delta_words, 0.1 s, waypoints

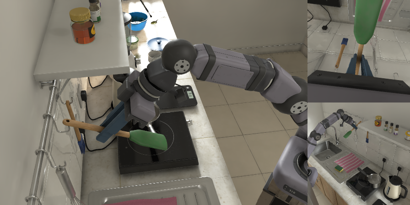R -130 521 449, -65 76 -8, 11 -1 -99, 16. Camera 1026, -1 68 73, 100 1 0

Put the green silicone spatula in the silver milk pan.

R right 14 down 4 away 4 tipaway 0 close 16
